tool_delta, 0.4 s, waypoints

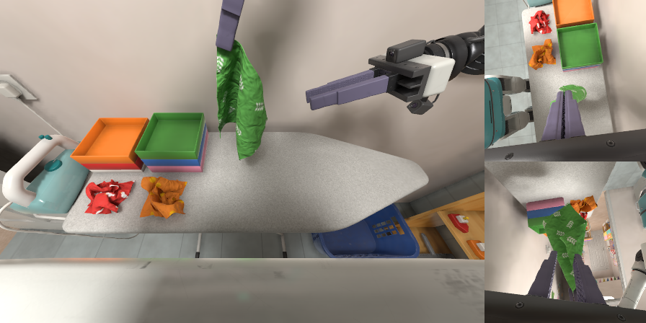R 145 192 289, -94 35 0, -11 -27 -96, 30. L -25 90 288, -31 95 0, 0 0 100, 2. Base. Head 0 55. Camera 1342, 0 82 57, 100 0 0

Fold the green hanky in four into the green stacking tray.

R505498488501501530500 L500500500500500500498 B500500500 E500500
